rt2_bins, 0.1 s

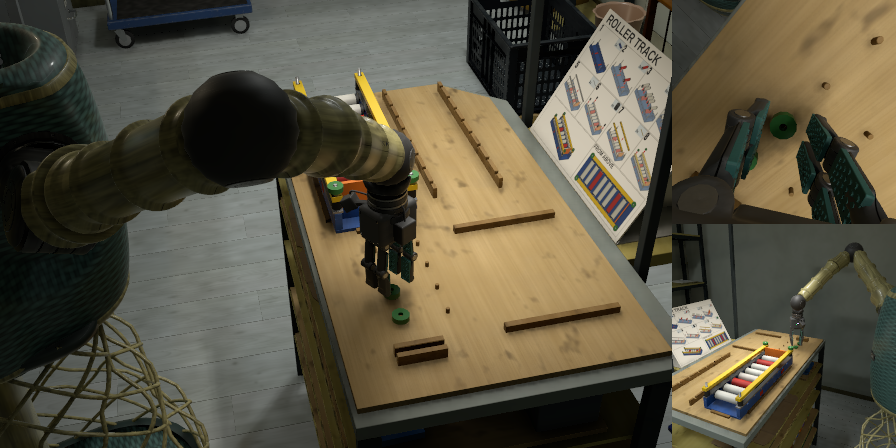R 546 -370 59, 1 -1 -100, 97 24 1, 40. Base. Camera 11 -1339 989, 33 73 -60, 89 -45 -5

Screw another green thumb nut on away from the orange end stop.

0 128 128 128 128 128 128 164 128 128 128
